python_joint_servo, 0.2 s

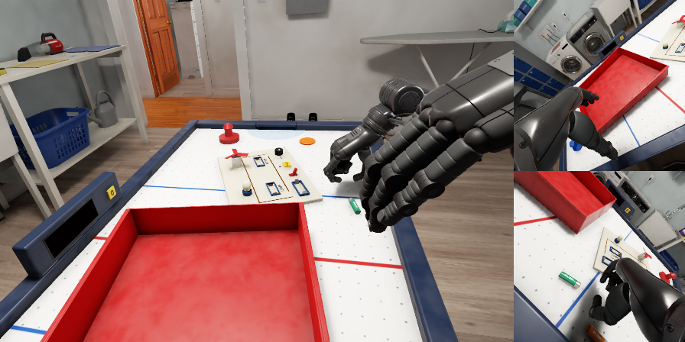R joints 14 63 7 109 67 -72 0, 473 -423 34, 0 0 -100, 97 25 0, 14, tips 17 27 106, 18 68 107, 6 43 74, -10 40 66, -21 39 60. L joints 129 19 -84 111 84 -96 91, 436 -6 275, 0 0 -100, -100 0 0, 96, tips 15 12 123, 21 -106 124, 4 -106 125, -13 -107 122, -28 -104 102. Torso joints 174. Camera 544 219 432, 19 -85 -50, -98 -19 -6
right.servo_j([0.252, 1.099, 0.127, 1.903, 1.173, -1.257, -0.002])
right.gripper.move(0.014)
right.move_thumb(0.017, 0.027, 0.106)
right.move_index(0.018, 0.068, 0.107)
right.move_middle(0.006, 0.043, 0.074)
right.move_ring(-0.010, 0.040, 0.066)
right.move_little(-0.021, 0.039, 0.060)
left.servo_j([2.247, 0.336, -1.459, 1.933, 1.466, -1.678, 1.584])
left.gripper.move(0.096)
left.move_thumb(0.015, 0.012, 0.123)
left.move_index(0.021, -0.106, 0.124)
left.move_middle(0.004, -0.106, 0.125)
left.move_ring(-0.013, -0.107, 0.122)
left.move_little(-0.028, -0.104, 0.102)
torso.move(0.174)

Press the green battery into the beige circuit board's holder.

right.servo_j([0.247, 1.073, 0.083, 2.016, 1.092, -1.273, 0.125])
right.gripper.move(0.015)
right.move_thumb(0.017, 0.026, 0.106)
right.move_middle(0.006, 0.044, 0.074)
right.move_ring(-0.010, 0.039, 0.066)
right.move_little(-0.020, 0.039, 0.060)
left.servo_j([2.247, 0.336, -1.460, 1.932, 1.465, -1.678, 1.584])
